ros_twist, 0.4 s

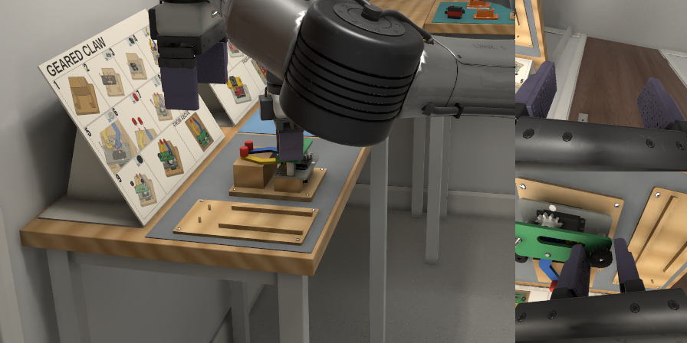R 492 -100 87, 1 0 -100, -37 93 0, 31. L 499 292 315, 0 0 -100, 0 100 0, 94. Camera 148 1203 605, 27 -88 -38, -96 -28 -4

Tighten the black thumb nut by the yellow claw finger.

right_twist: {linear: {x: 0.001, y: 0.000, z: 0.001}, angular: {x: -0.01, y: 0.01, z: 1.18}}
right_gripper: {position: 0.000}
left_twist: {linear: {x: 0.000, y: 0.000, z: 0.000}, angular: {x: 0.00, y: 0.00, z: 0.00}}
left_gripper: {position: 0.094}
